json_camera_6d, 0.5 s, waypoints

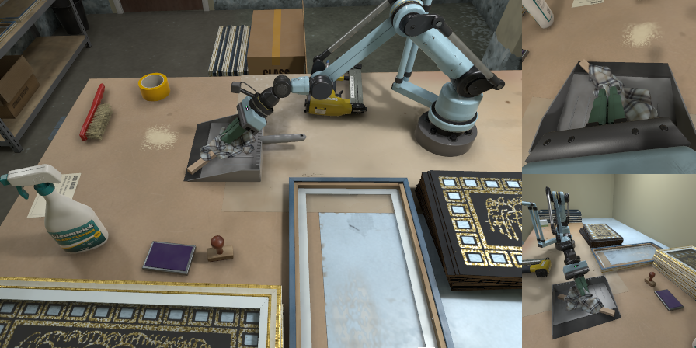R -95 -105 1057, -70 57 42, -21 -73 65, 7. Camera 776, -5 -66 -75
{"arm": {"position": [-0.095, -0.105, 1.057], "rotation": [-0.681, -0.372, -0.630, -0.206, -0.729, 0.653], "gripper": 0.007}}

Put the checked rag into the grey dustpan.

{"arm": {"position": [-0.096, -0.105, 1.057], "rotation": [-0.681, -0.372, -0.630, -0.206, -0.729, 0.653], "gripper": 0.046}}
